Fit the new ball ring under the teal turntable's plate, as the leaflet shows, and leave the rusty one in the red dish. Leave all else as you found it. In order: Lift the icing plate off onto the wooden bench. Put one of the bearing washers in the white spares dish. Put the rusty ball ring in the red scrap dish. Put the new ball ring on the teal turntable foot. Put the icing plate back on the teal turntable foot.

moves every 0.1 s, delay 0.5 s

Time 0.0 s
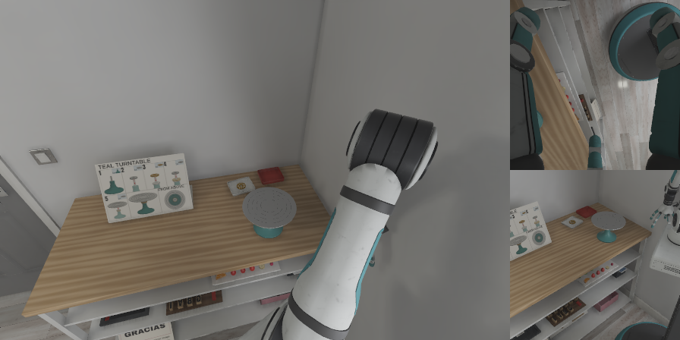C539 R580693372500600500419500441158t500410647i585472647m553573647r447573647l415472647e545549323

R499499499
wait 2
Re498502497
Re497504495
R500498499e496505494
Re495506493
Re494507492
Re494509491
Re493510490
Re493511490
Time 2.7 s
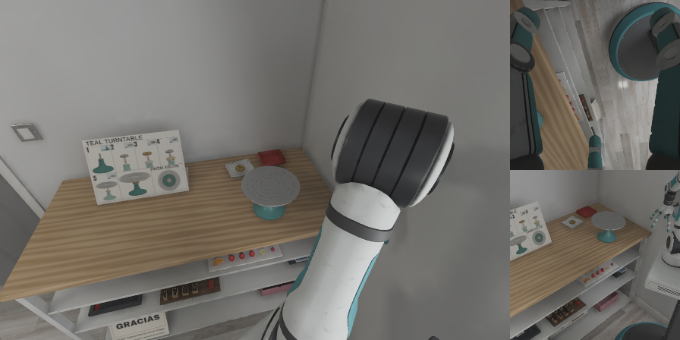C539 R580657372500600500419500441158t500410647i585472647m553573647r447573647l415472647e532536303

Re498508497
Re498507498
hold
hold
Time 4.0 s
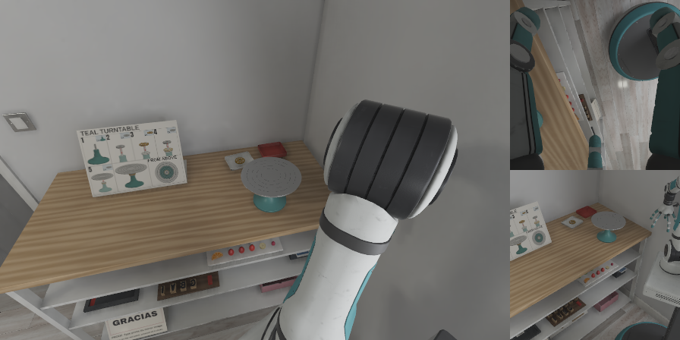C539 R580646372500600500419500441158t500410647i585472647m553573647r447573647l415472647e529535299

B510555467
B511560464
B512564462
B512567461
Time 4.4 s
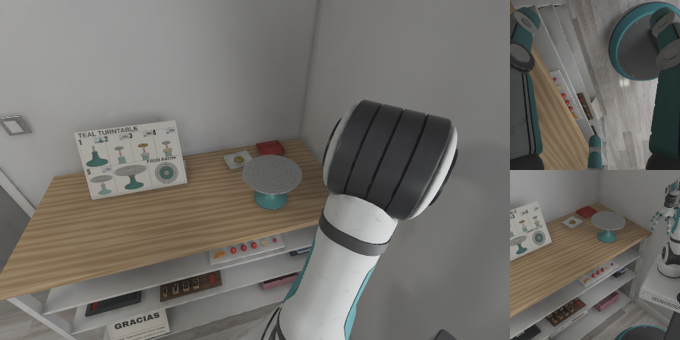C539 R579646372500600500419500441158t500410647i585472647m553573647r447573647l415472647e528535299

B512568460
B512568460
B512566461
B512562463
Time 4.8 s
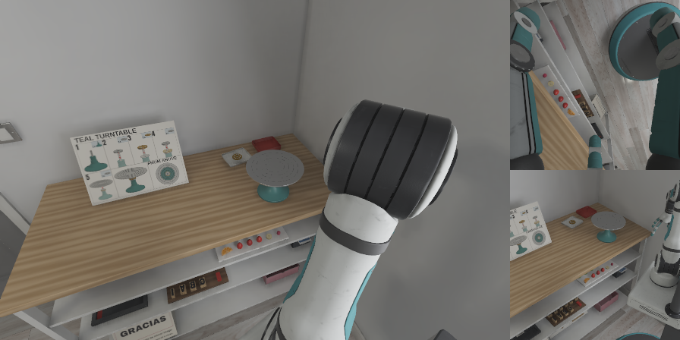C539 R580646372500600500419500441158t500410647i585472647m553573647r447573647l415472647e531535301

B511557466
B509551469
B507545473
B506537479
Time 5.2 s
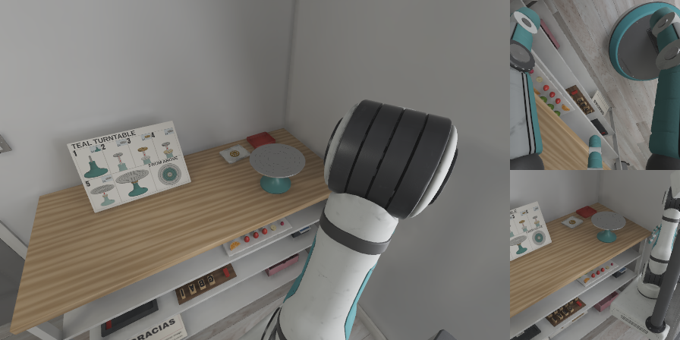C539 R580646372500600500419500441158t500410647i585472647m553573647r447573647l415472647e529535299

B504527484
B503518489
hold
hold
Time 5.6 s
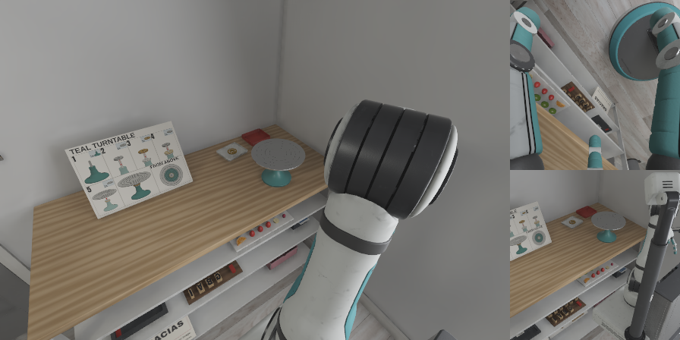C539 R580646372500600500419500441158t500410647i585472647m553573647r447573647l415472647e530535299

hold
hold
hold
R499502498498500498500t500501500i499500500m499499500r501499500l501500500
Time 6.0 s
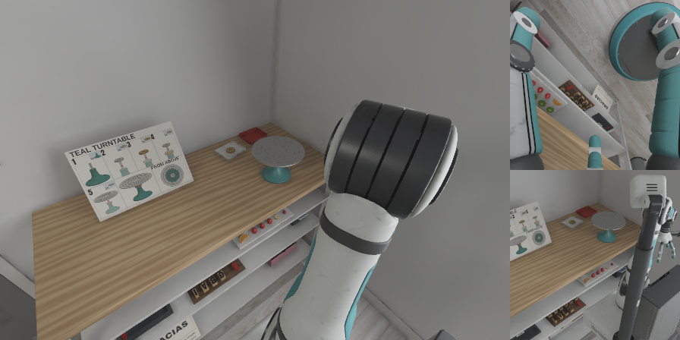C539 R580646372500600500419500441158t500410647i585472647m553573647r447573647l415472647e530535300

R500506496495501496500t500504500i496501500m497496500r503496500l504501500
R500511494491501492500t500508500i493502500m496494500r504494500l507502500
R501514493487502487500t500510500i491503500m495492500r505492500l509503500
R503514496485502481500t500510500i490503500m494492500r506492500l510503500
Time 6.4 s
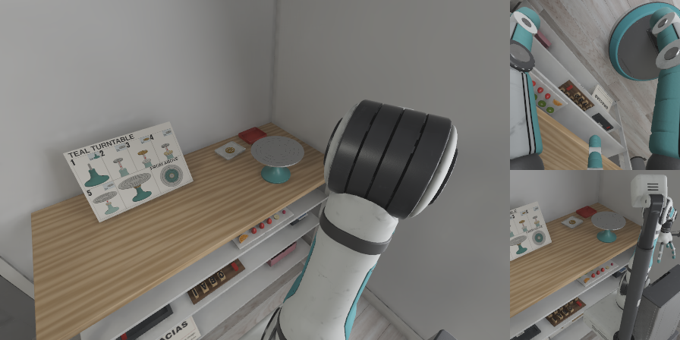C539 R580646372500600500419500441158t500410647i585472647m553573647r447573647l415472647e529535299

R506512500486501476500t500508500i490504500m494492500r506492500l510504500
R508509506490500473500t500506500i490504500m494492500r506492500l510504500
R508505513494498472500t500505500i496501500m498497500r502497500l504501500
R505500521499495471500t500506500i496501500m498497500r502497500l504501500
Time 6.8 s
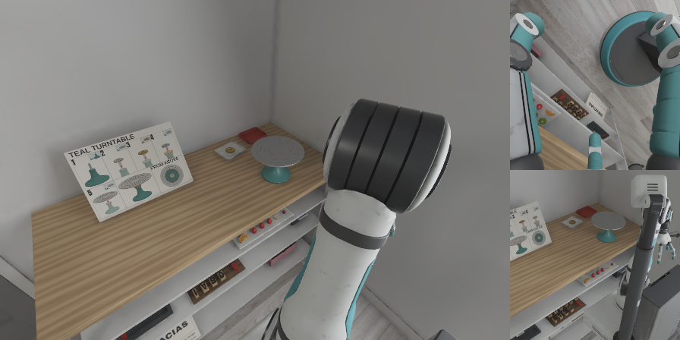C539 R580651370511599487418502443148t500418647i578474647m548566647r452566647l422474647e529536303

R502497528503493471500t500499500i495501500m497496500r503496500l504501500
R497495534507491473500t500510501i478507499m486481499r514481499l522507499
R493494540510489475500t500499500i499500500m499500500r501500500l501500500
R486494543513487478500t500502499m502503499r498503499
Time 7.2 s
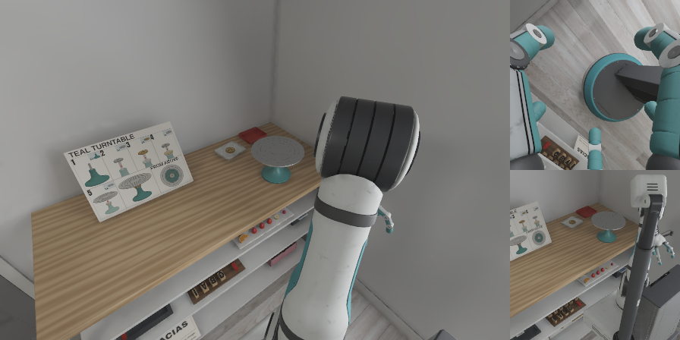C539 R585654372546584472422523441127t500428647i567478647m542557647r458557647l433478647e528539313

R481494544515485481500t500500499i508498500m505506500r495506500l492498500
R476494543516484484500t500501499i504499499m503503499r497503499l496499499
R472494541516484487500r499502500
R469495539516484490500t500499500
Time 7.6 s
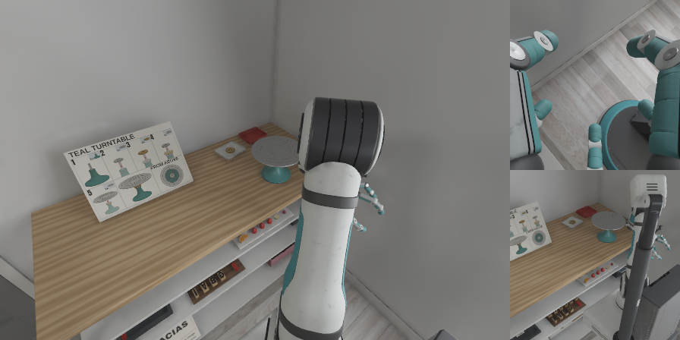C539 R585652387578561486446555437105t500434648i554482647m534547647r466547647l445482647e524543323

R466497536515484492500m500501500
R464498534514484495500
R462499531514483496500
R460499528514483498500
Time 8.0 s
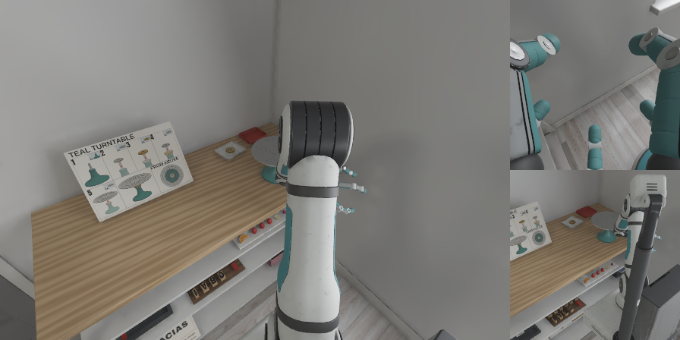C539 R576649407591539516476579443117t500433646i563479647m539554646r461554647l437479647e517547330

R458500526513483499500
R456501524511483500500
R455502521511483502500
R454502518510483503500
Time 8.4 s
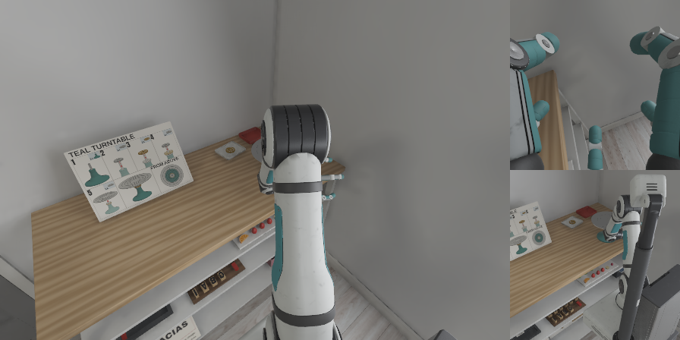C539 R560648423586524544496591459119t500432647i564479646m539555646r461555647l436479646e511551335

R454504515509483503500
R453504513509483504500
R453505511508483505500
R457505508506485505500
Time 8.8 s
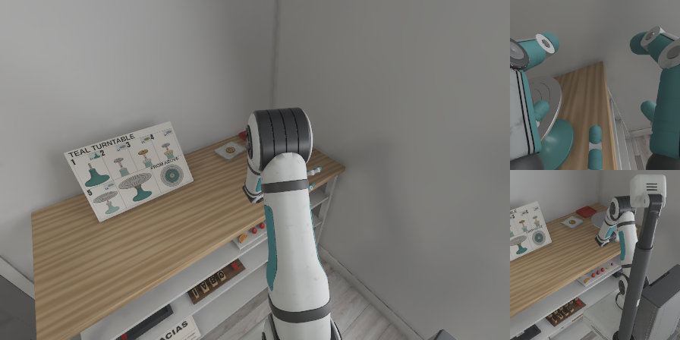C539 R540648435572514568504597476119t500432647i564479646m539555646r461555647l436479646e505554337

R465504505505487505500
R476502502504491503500
R486501501502494502500
R493500500
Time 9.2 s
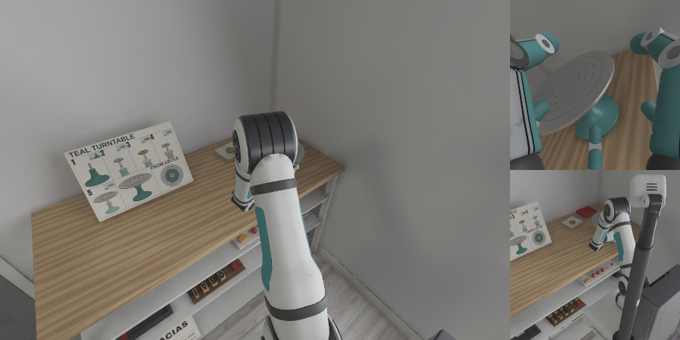C539 R519650442553508585502599489119t500432647i564479646m539555646r461555647l436479646e500557340

hold
hold
hold
hold
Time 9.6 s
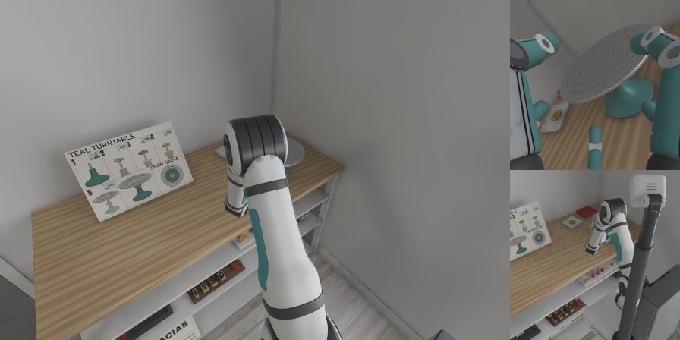C539 R507652444540505592498600495119t500432647i564479646m539555646r461555647l436479646e497559340

hold
R502498499
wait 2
R501499500
hold
Rt500513500i508497500l492497500
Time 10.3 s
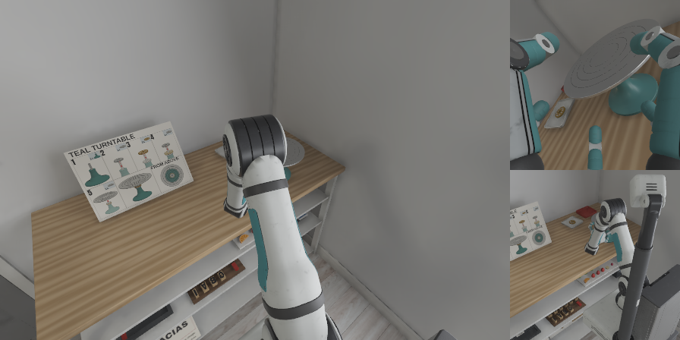C539 R506652444539506592498600495119t500432647i564479646m539555646r461555647l436479646e497559340

Rt500524501l493498500
Rt500509506i507498500l493498500
Rt500518502i506498500l494498500
Rt500529493i505498500l495498500
Rt500536487i505498500l495498500
Rt500531486i505499500l495498500
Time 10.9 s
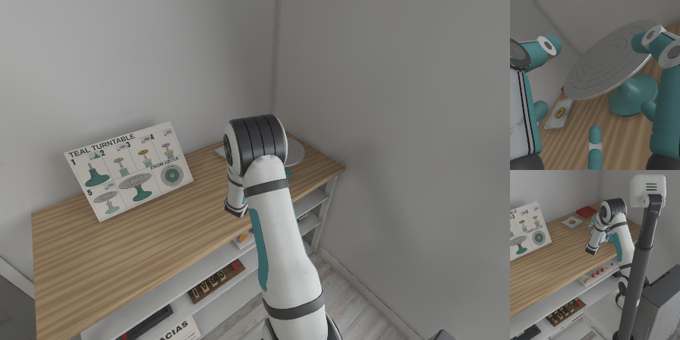C539 R507652444539506592498600495111t500444647i569477647m539555646r461555647l431477647e497558340

Rt500524487i504499500l496499500
Rt500520488
Rt500518488l499500500
Rt500516488
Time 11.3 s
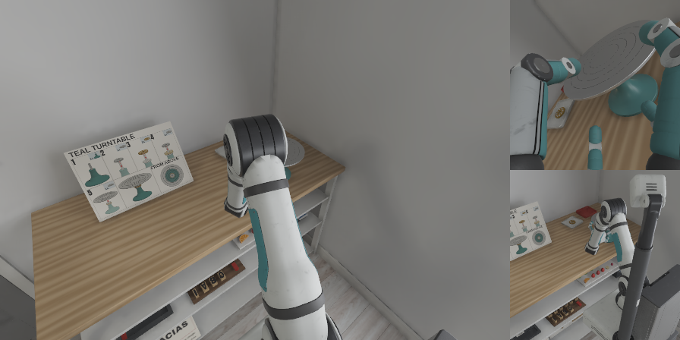C539 R507652444539506592498600495090t500476644i575475647m539555646r461555647l425475647e497558340

Rt500515488
Rt500514487
Rt500514486
R503499502t500510489
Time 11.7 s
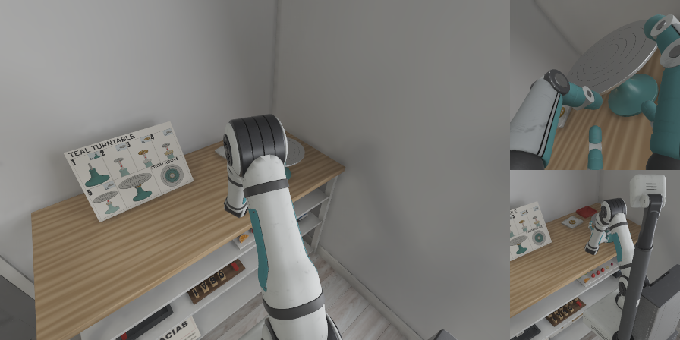C539 R507652444539505592498600495077t500504628i580474647m539555646r461555647l421474647e497558340

R505498506
R509498513
R512498519
R514499525t500500499
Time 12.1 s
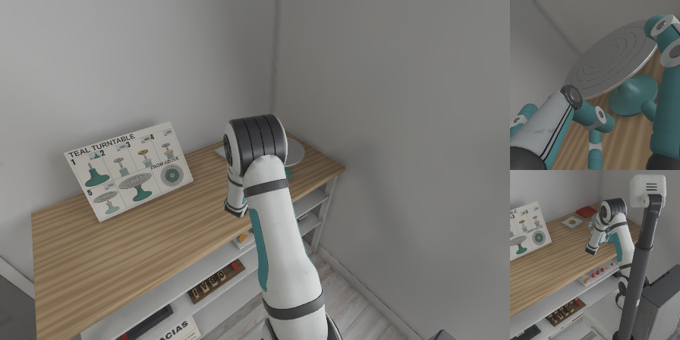C539 R507652444539505592498600495089t500523612i580474647m539555646r461555647l420474647e497558340

R514499528t500499495
R514499530
R513499529
R512499526t500500499
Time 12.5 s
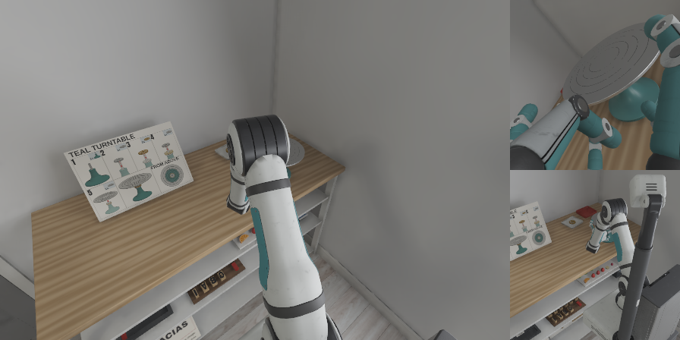C539 R510651449539505592498600495093t500529605i580474647m539555646r461555647l420474647e499560342

R510500521
R507500514
R504501508
R502500503
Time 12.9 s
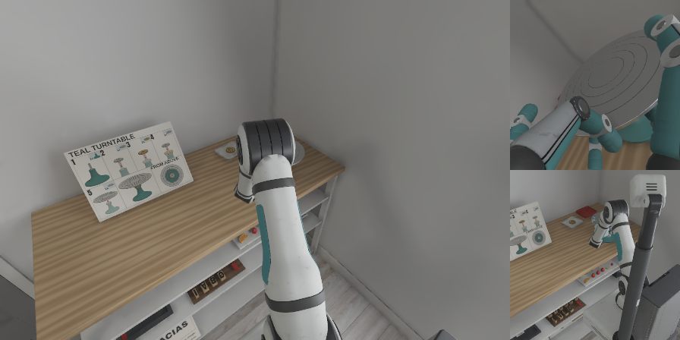C539 R516651462539505592498600495092t500528600i580474647m539555646r461555647l420474647e503564347

hold
hold
hold
hold
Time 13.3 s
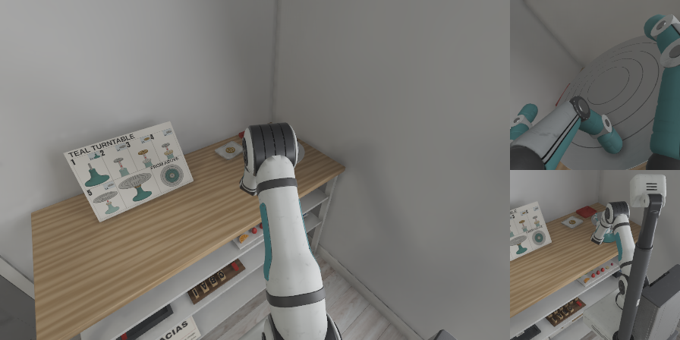C540 R519652469539505592498600495093t500528600i580474647m539555646r461555647l420474647e505568350

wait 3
R500499499m490486500r510485500
Rm492488502r508488501
Rm492489502r508488501
Rm494490501r507490501
Rt500500496m493489500r507490501
Rt500499495m493489500r506489500
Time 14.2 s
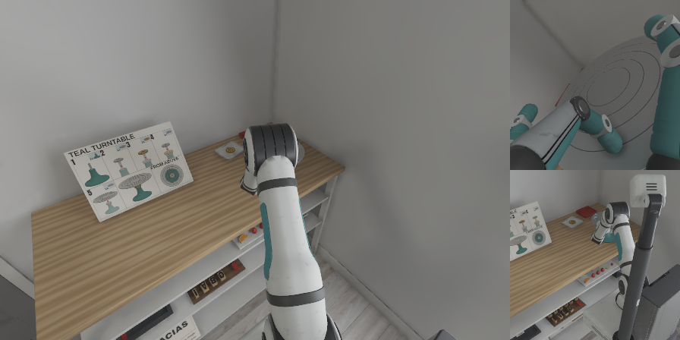C539 R519652470539506592498600495092t500528600i580474647m539554646r461554647l420474647e505568350

Rt500500494m495489500
Rt500501492m497490500r503491500
Rt500503491r502491499
hold
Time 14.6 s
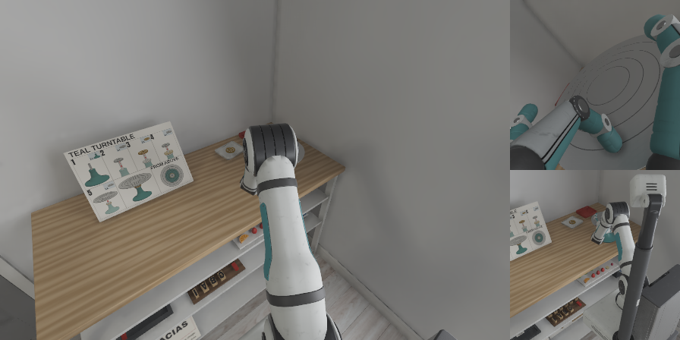C540 R519652470539506592498600494075t500527601i580474647m532545649r469545649l420474647e505568350

hold
hold
Rt500501502
R500497499t500500501
R500496499t500499500
